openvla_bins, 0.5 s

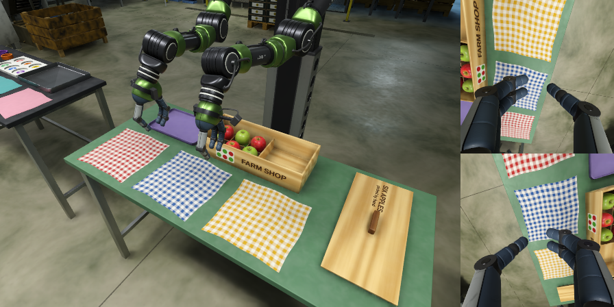R -244 -96 860, 0 77 64, 67 -48 57, 29, tips 0 -24 146, 12 23 147, -12 23 147. L -54 -11 755, 0 77 64, -44 57 -69, 30, tips 0 24 146, 12 -23 147, -12 -23 147. Base. Camera 772, 0 -77 -64

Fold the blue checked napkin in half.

127 129 128 128 128 128 60 128 128 128 128 128 128 128 128 128 127 128 128 128 128 128 60 128 128 128 128 128 128 128 128 128 135 111 128
